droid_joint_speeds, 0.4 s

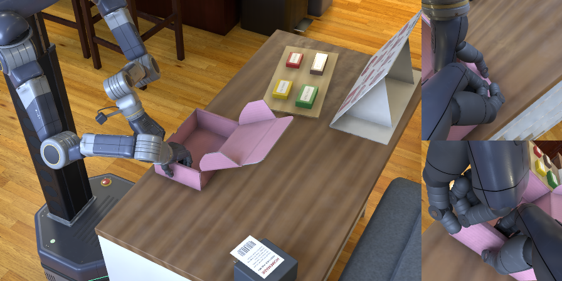R joints 23 46 -31 65 61 -99 -77, 529 -142 35, 0 3 -100, -3 100 3, 4, tips 15 37 124, 20 57 126, 4 57 125, -12 57 121, -28 56 109. L joints -27 42 -36 81 -2 -94 49, 447 -143 57, -7 2 -100, -98 18 7, 0, tips 35 -65 102, 21 -42 64, 5 -40 64, -10 -38 59, -22 -37 55. Torso joints 606. Base. Camera 1286 -1171 1320, -38 63 -68, 87 48 -4

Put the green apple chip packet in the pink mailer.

[-0.01, 0.02, 0.00, -0.04, 0.00, 0.01, -0.01, 1.00, 0.005, 0.031, -0.020, 0.000, -0.020, -0.010, 0.000, -0.010, -0.007, 0.000, -0.005, -0.002, 0.001, -0.004, -0.001, 0.22, -0.07, 0.01, 0.54, 0.02, -0.28, -0.30, 1.00, 0.000, 0.000, 0.000, 0.000, 0.000, 0.000, 0.000, 0.000, 0.002, 0.000, 0.000, 0.000, 0.000, 0.000, 0.000, 0.001, 0.000, 0.000, 0.000]
